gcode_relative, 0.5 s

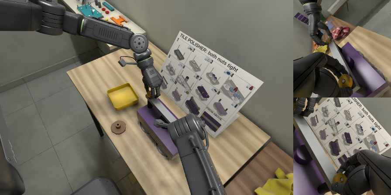R 496 -94 169, 1 0 -100, 94 35 1, 20, tips 15 24 104, 18 55 105, 2 56 105, -8 34 51, -18 33 46. L 505 116 169, 0 0 -100, 3 100 0, 24, tips 13 -22 104, 20 -57 106, 5 -58 105, -8 -33 49, -18 -33 45. Base. Camera 213 -239 724, 38 49 -79, 80 -60 0

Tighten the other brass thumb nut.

T1 G91 G1 X-0.2 Y-0.9 Z2.4 A0.1 B0.1 C0.2 S8.3
T1 M100 (thumb) -1.3 -34.2 17.3
T1 M100 (index) 2.3 18.1 7.7
T1 M100 (middle) -2.0 17.6 8.5
T1 M100 (ring) 0.4 -0.2 0.7
T1 M100 (little) -0.5 0.4 -0.3
T2 G91 G1 X-0.4 Y-0.5 Z1.4 A0.0 B0.0 C0.0 S24.2
T2 M100 (thumb) -0.3 8.0 2.2
T2 M100 (index) 0.8 -5.6 0.9
T2 M100 (middle) 0.0 -5.6 1.0
T2 M100 (ring) 0.4 0.3 0.4
